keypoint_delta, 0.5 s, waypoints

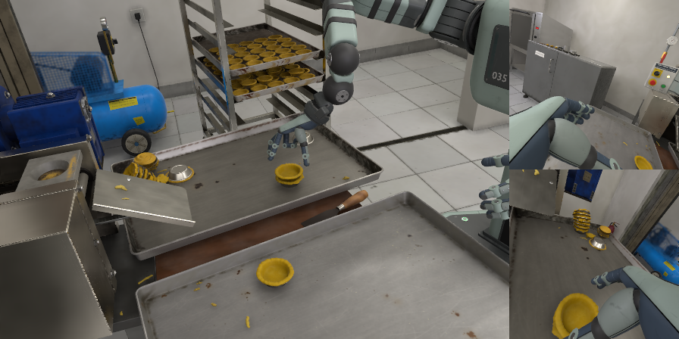R 29 534 887, -19 91 -36, -88 0 47, 81, tips 13 -8 104, 20 84 106, 6 88 106, -8 34 55. L 286 349 482, -85 37 38, 42 4 90, 81, tips 13 10 103, 18 -89 104, 3 -89 105, -11 -90 102. Camera 606, -5 53 85, 100 10 0

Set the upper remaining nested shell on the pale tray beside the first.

R499534497t500500500i500503499m500500500r500500500 L500500500500500500500500500
